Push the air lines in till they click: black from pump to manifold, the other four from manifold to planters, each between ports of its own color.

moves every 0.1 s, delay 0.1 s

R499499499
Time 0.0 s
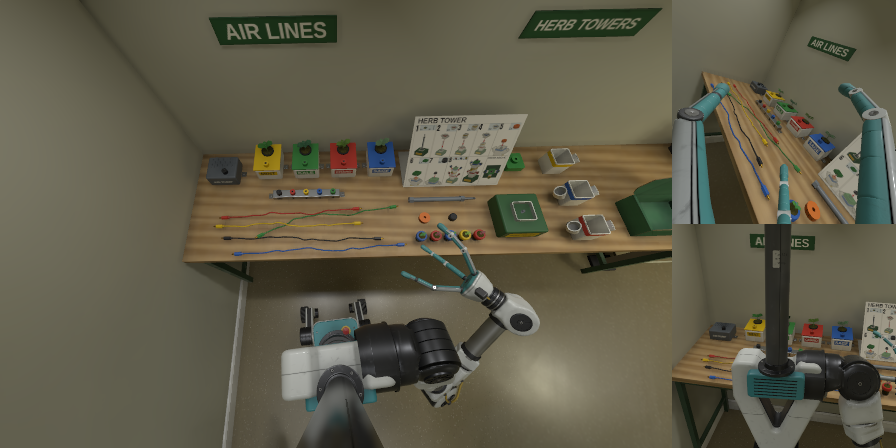C569 R567682299424507565565503576175t500404700i583548700m417548700e582738201

B500504499
B499514496
B498528493
B497542490
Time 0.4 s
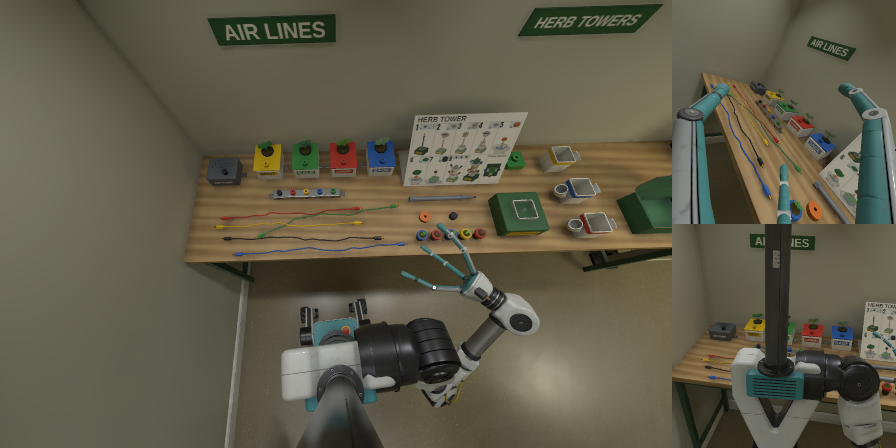C569 R565682299424507564565504576175t500404700i583548700m417548700e580738201

B497553487
B497558486
B496560485
B496558485
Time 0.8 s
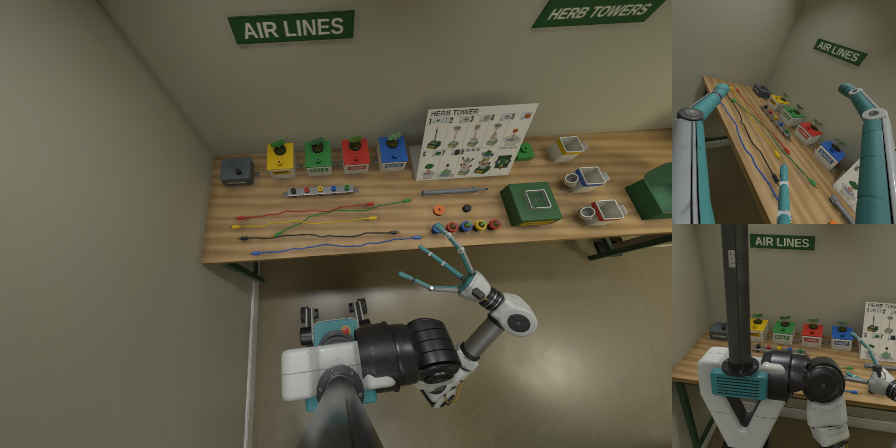C569 R564682299424507564565503576175t500404700i583548700m417548700e579738200

B497552486
B498544489
B498534492
B498521495
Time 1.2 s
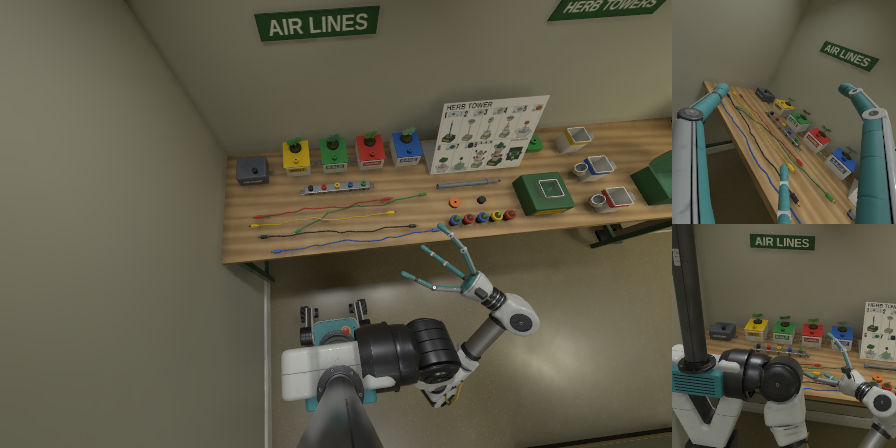C569 R568682299424507565565503576175t500404700i583548700m417548700e587738201

hold
hold
hold
hold
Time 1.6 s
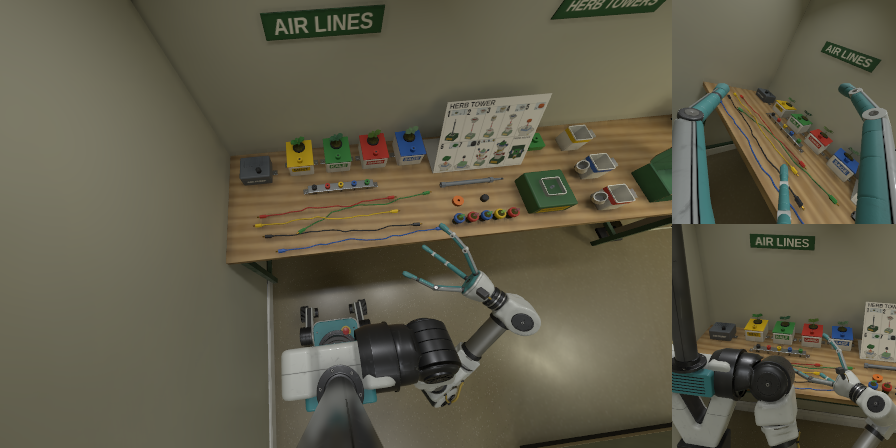C569 R569682300424507565565504576175t500404700i583548700m417548700e584738201

hold
hold
hold
hold
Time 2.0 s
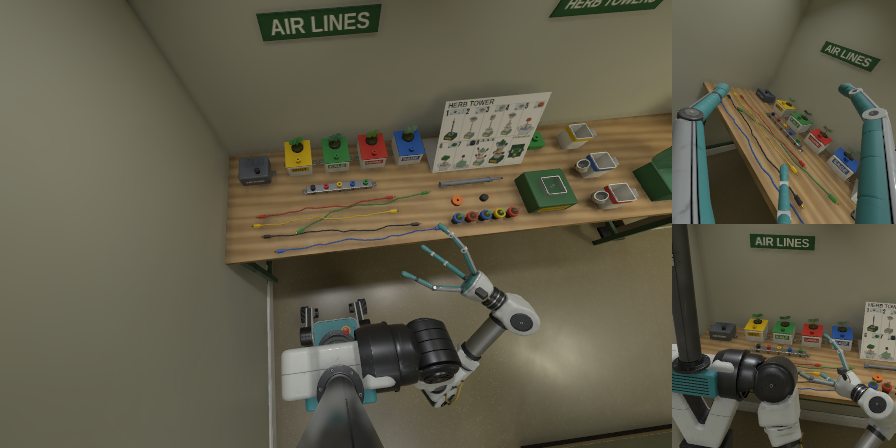C569 R567682299424507565565504576175t500404700i583548700m417548700e582738201

hold
hold
hold
hold
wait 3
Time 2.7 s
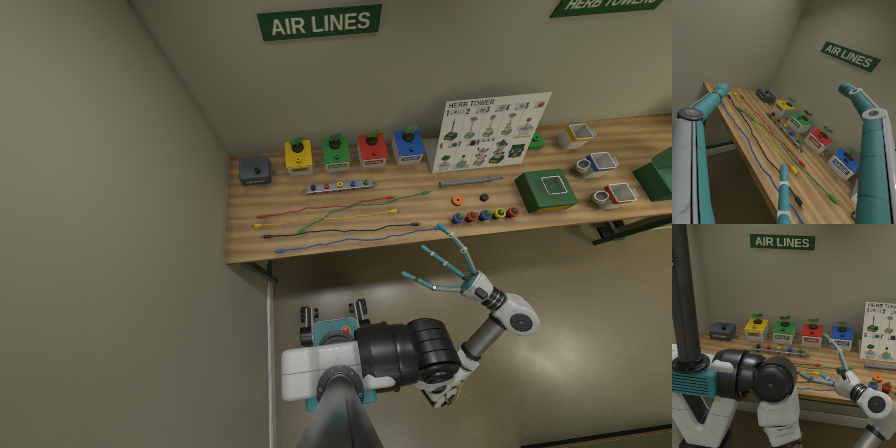C569 R567682299424507565565504576175t500404700i583548700m417548700e582738201

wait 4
R495498501t500503500i497499500m503499500
R489496504t500509500i492496500m508496500
R480494508t500512500i490494500m510494500
R473492512t500511500i491494500m509494500
R468491514t500511500i491494500m509494500
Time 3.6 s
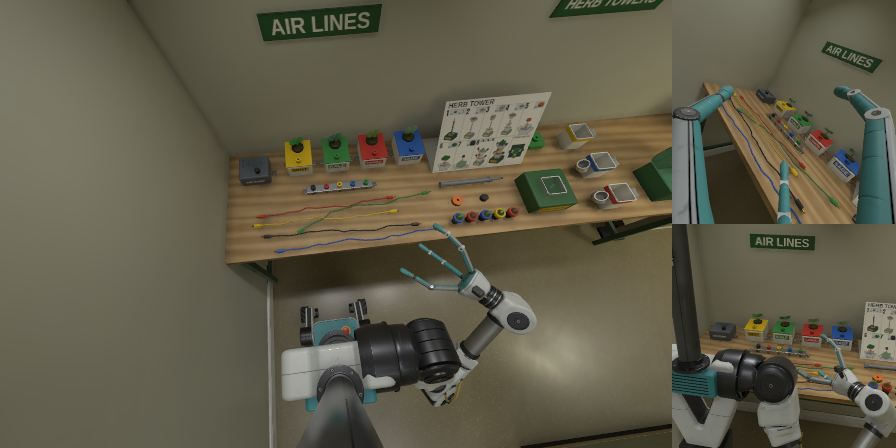C569 R565681300424507564565503576165t500411700i577545700m423545700e582739202

R467491514t500511500i491495500m509495500
R471492511t500511500i490495500m510495500
R479494508t500511500i490495500m510495500
R488496504t500511500i490494500m510494500
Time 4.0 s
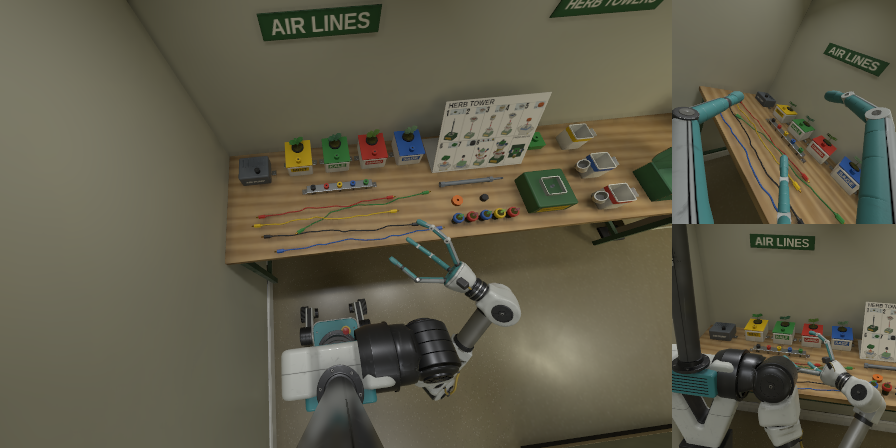C569 R554679305424507564565504576132t500428700i563537700m437537700e582740205

Rt500511500i491494500m509494500
Rt500511500i490494500m510494500
Rt500511500i490494500m510494500
Rt500511500i490494500m510494500
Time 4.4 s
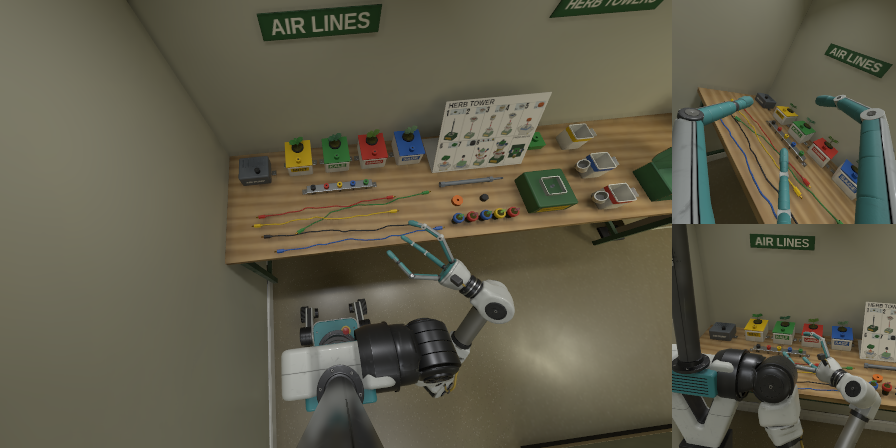C569 R551678307424507565565504576103t500443700i551529700m449529700e582741207

Rt500512498i490494500m510494500
Rt500512487i490494490m510494490
R498499499t500512477i489494480m511494480
R497498498t500512472i490494470m510494470
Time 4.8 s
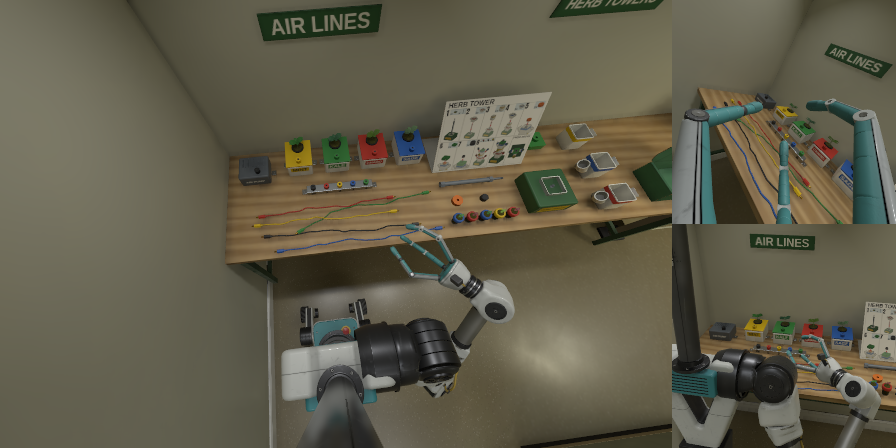C569 R551678307424507565565504576070t500459695i536521697m464521697e582741207

Rt500511482i491495479m509495479
Rt500510492i492495489m508495489
Rt500501498i498499500m502499500
Rt500511494i487493493m513493493
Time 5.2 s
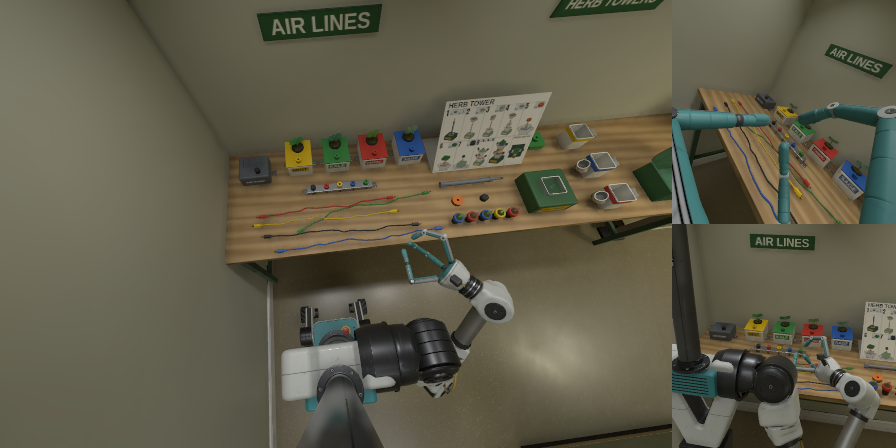C569 R551678307424507565565504576039t500475668i523513668m477513668e582741207

Rt500503499i497498498m503498498
Rt500509497i490494495m510494495
Rt500496503i505503503m495503503
R498498500500500501500
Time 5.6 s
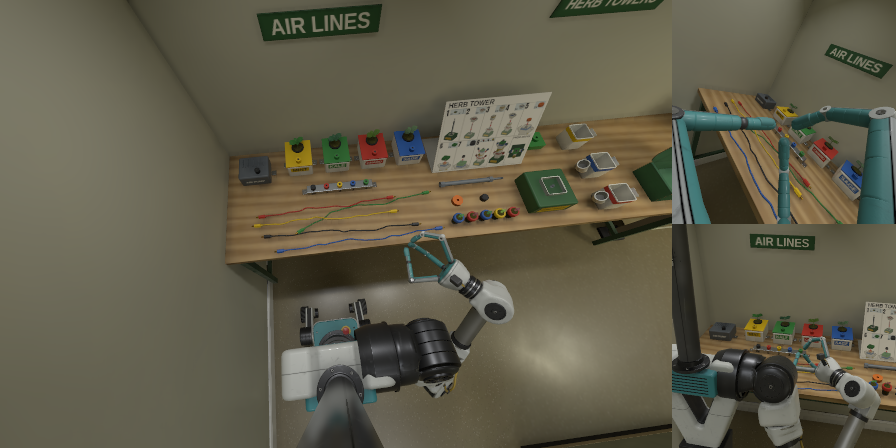C569 R551678307424507565565504576022t500482665i515508665m485508665e582741207

R497497501499499502500
R494496503499497504500
R492494504498496506500e501504513
R489492506497495508500e499506519
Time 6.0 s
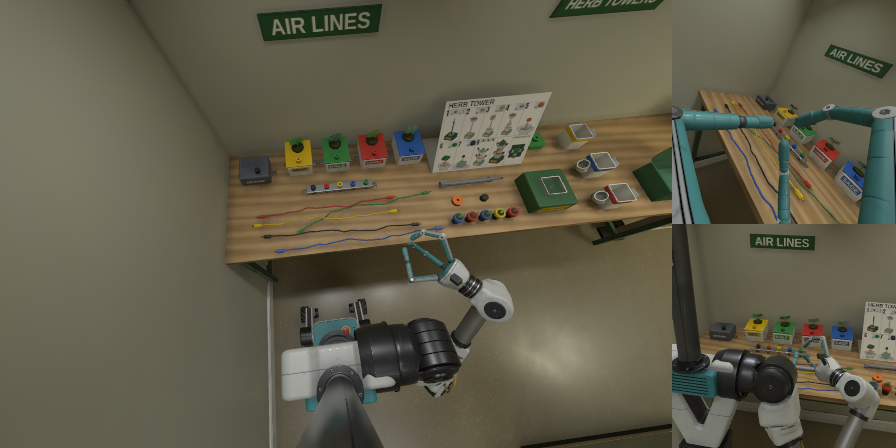C569 R550677307423506564564506577032t500478667i519511667m481511667e583741208

R486490507496493510500e499507524
R483488508495492511500e499507528
R481487509494490512500e499507532
R478485510493488513500e498506536
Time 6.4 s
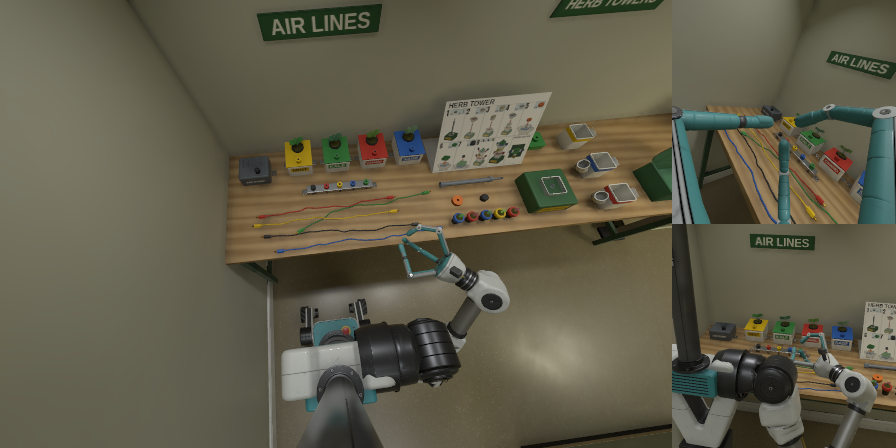C569 R546674309418500558557515581032t500478667i520511667m480511667e582743215

R475483511492486514500e498506541
R471480511491484514500e498505545
R469479511489483514500e497503549
R466477510487481513500e497501552
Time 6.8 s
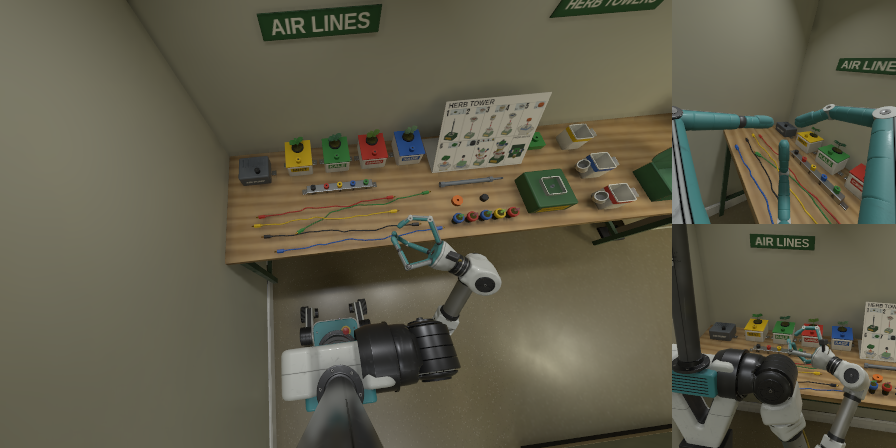C569 R538668312411491545540531586032t500478667i520511667m480511667e582745228

R463475508486479511500e496498555
R459474507485477509500e497495559
R456473505483476507500e496492561
R453473503482475504500e496488563
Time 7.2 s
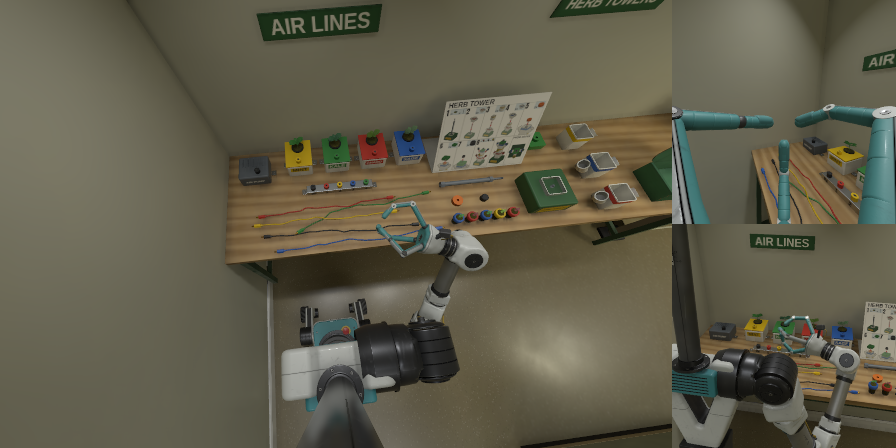C569 R527661314405484528518546587032t500478667i520511667m480511667e581745246

R451472500481474501500e496484564
R449473497480474498500e496479564
R448475494478474494500e496475564
R446478492477475490500e496470563
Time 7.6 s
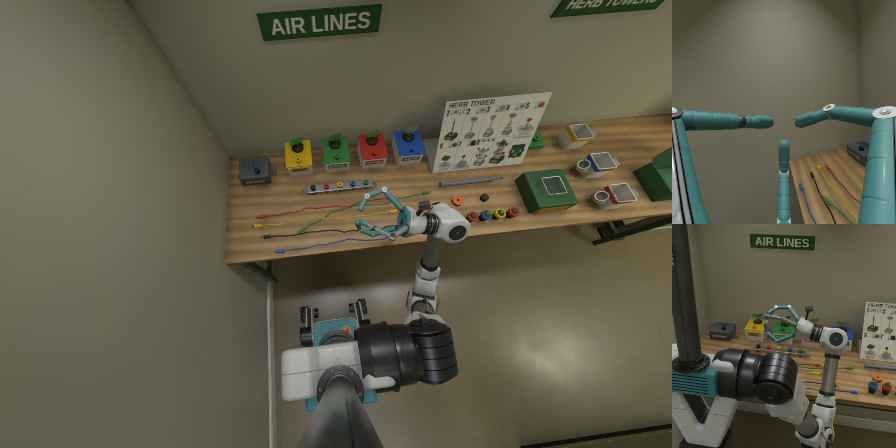C569 R510651313401483499488566574032t500478667i520511667m480511667e579740267

R445481489477476485500e496465562
R445484487477478481500e497460560
R446489485477480478500e497456557
R447494484477483474500e498453554
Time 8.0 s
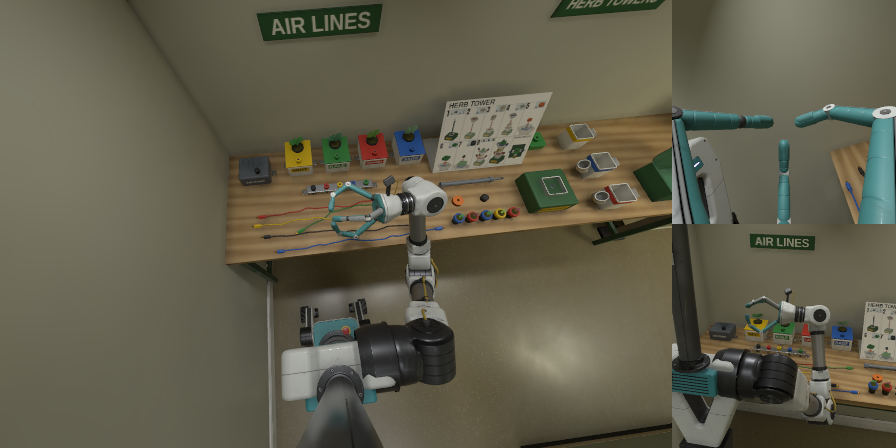C569 R492646308404494474481585549032t500478667i520511667m480511667e578729289

R449499484478487471500e499449551
R452504485479491468500e500445547
R456509486480495465500e500443543
R460514488481498463500e500440539
